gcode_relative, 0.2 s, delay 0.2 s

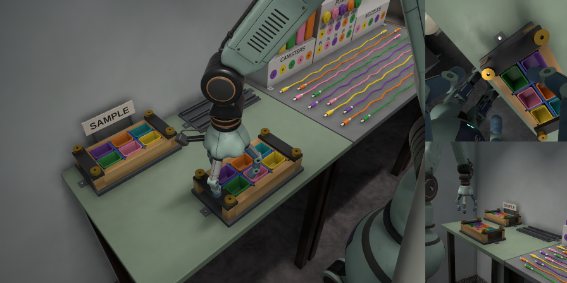R 299 192 925, 0 0 -100, 39 -92 0, 89, tips 0 -53 147, 45 26 146, -45 26 147. Base. Camera -93 534 1496, 59 -46 -67, -65 -76 -5

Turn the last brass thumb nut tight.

G91 G1 X6.7 Y-2.8 Z17.2 A-0.2 B0.0 C19.0 S89.8
